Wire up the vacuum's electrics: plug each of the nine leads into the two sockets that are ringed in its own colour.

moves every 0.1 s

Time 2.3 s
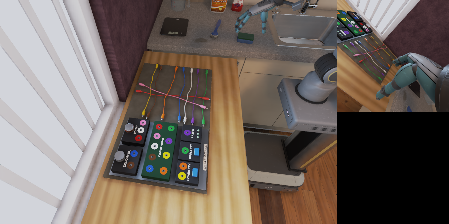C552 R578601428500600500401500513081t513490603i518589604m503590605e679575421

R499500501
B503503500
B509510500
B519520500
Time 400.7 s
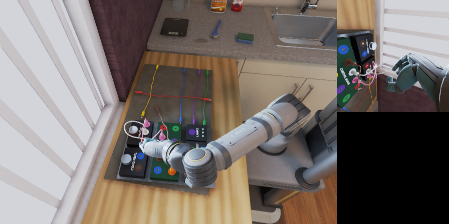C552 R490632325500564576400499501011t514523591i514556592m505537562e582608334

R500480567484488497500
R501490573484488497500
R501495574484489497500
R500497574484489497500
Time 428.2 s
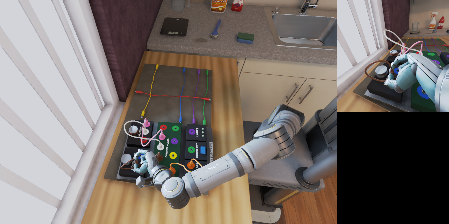C552 R470663321423563513513496599001t515529590i518547592m505538552e575625321

R498500506i497494496
hold
R499499503i500494497
hold
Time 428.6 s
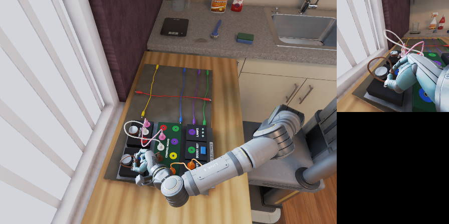C552 R470663322424563513513496599002t516528590i515547592m505538552e575625321

hold
hold
R500497501
R500494501499500499500
R501491500496500498500
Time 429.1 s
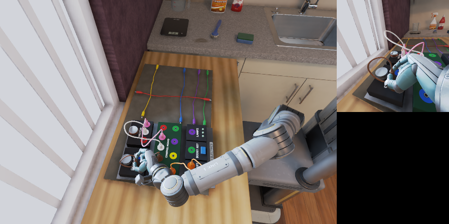C552 R470662322424563513513496599002t516528590i515547592m505538552e575625321

R501490500493500496500
R501491500488500494500
R500492500483500492500
R500493501480500491500
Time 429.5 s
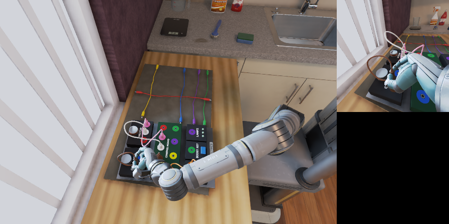C552 R470660321427569505513507599002t516528590i515547592m505538552e574622324

R500495500479500491500
R500495500479500491500
R500495500478500491500
R500495500478500490500
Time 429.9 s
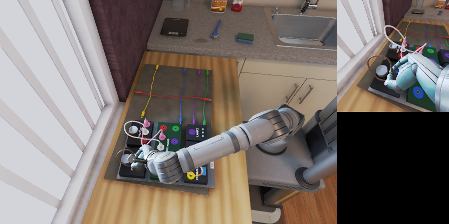C552 R470659320435575488515528595002t516528590i515547592m505538552e571619330

R500495500479500490500
R501495500481500491500
R501496501483499493500
R501497501486499494500
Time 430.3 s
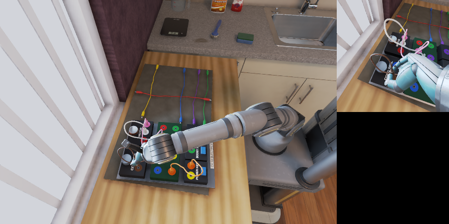C552 R471658319442577473519545587002t516528590i515547592m505538552e568618336

R500498501490500496500
R500499501494500497500
hold
R500499501
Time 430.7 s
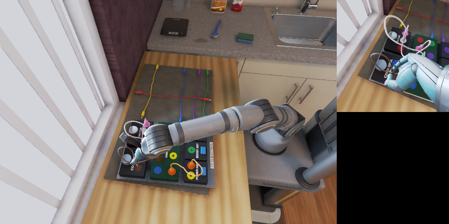C552 R471657319445576464521554582002t516528590i515547592m505538552e567618339

hold
hold
hold
R501501500502500501500
R502503498504500502500
